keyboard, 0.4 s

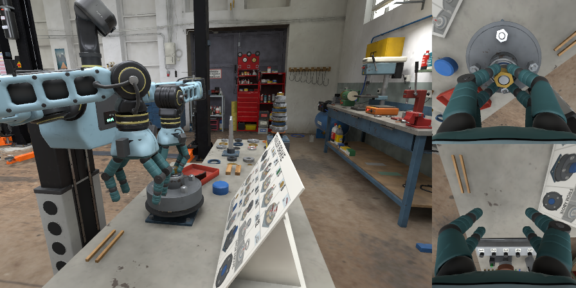R -158 214 435, 0 100 0, 99 0 -15, 68, tips 19 -42 131, 19 42 131, -19 42 131, -19 -42 131. L -140 259 700, 0 100 0, -84 0 -55, 8, tips 19 12 131, 19 -13 131, -19 -16 131, -19 13 131. Base. Camera 1258, 0 25 97, 100 1 0

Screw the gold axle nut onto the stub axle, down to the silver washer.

R> x1 L> e48 x8 thumb 0 -5 -1 index 0 2 -2 middle 0 4 -1 ring 0 -1 -2
